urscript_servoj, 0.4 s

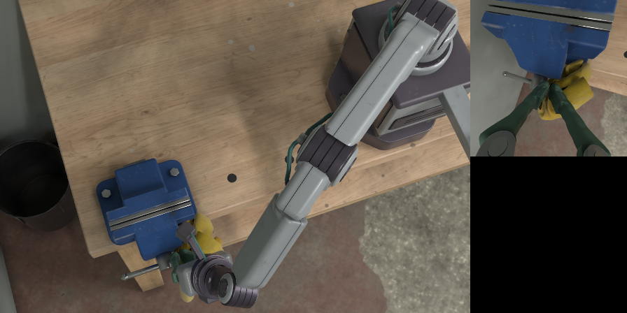R joints -35 74 62 139 -55 152, 493 202 72, 27 -48 -84, -96 -7 -27, 2. Camera 521 419 1207, -15 -31 -94, -94 33 4
servoj([-0.6128, 1.2879, 1.0856, 2.4190, -0.9685, 2.6595])
rq_move(250)

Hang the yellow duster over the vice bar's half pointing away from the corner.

servoj([-0.6134, 1.3029, 1.0442, 2.4299, -0.9872, 2.6410])
rq_move(255)
